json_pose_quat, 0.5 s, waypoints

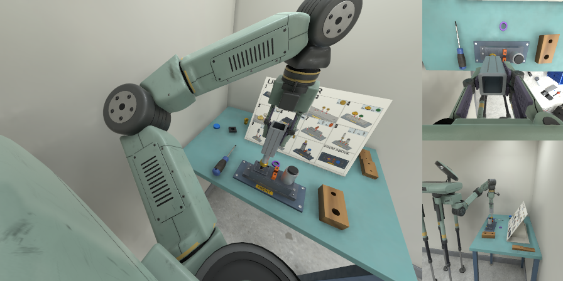R 580 55 228, -1 0 -100, 2 -100 0, 39. Base. Camera 226 45 485, 62 39 -68, 54 -84 0
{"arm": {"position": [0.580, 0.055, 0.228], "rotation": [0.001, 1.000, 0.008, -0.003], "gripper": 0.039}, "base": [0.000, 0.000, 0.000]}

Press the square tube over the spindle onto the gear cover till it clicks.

{"arm": {"position": [0.580, 0.055, 0.182], "rotation": [0.002, 1.000, 0.008, -0.002], "gripper": 0.030}}
